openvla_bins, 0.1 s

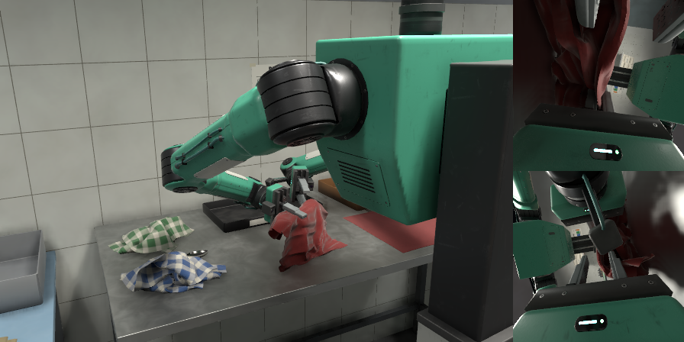R 148 81 1316, 10 40 -91, -5 92 40, 39. L 126 130 1208, 71 33 -63, 6 -91 -41, 6. Base. Camera 567, -3 -96 -27

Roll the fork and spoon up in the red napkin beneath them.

128 128 128 128 128 128 93 128 128 128 128 128 128 9 128 128 128
